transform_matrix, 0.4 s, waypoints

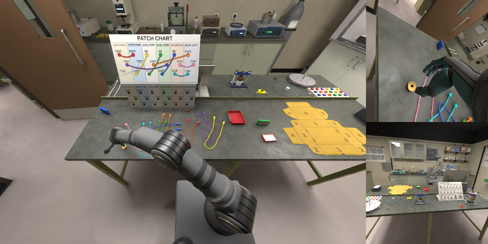R 388 524 62, 4 3 -100, 75 66 5, 40, tips 13 13 104, 20 66 106, 5 65 105. Base. Head 0 50. Camera 16 160 687, 64 0 -77, 0 -100 0
matrix: -0.660 0.750 0.037 0.388 0.751 0.659 0.034 0.524 0.002 0.050 -0.999 0.062; gripper: 0.040; thumb: 0.013 0.013 0.104; index: 0.020 0.066 0.106; middle: 0.005 0.065 0.105
base: 0.000 0.000 0.000
head: 0.001 0.872

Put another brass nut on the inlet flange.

matrix: -0.659 0.751 0.037 0.383 0.752 0.659 0.033 0.521 0.001 0.050 -0.999 0.016; thumb: 0.012 0.013 0.104; middle: 0.005 0.066 0.105
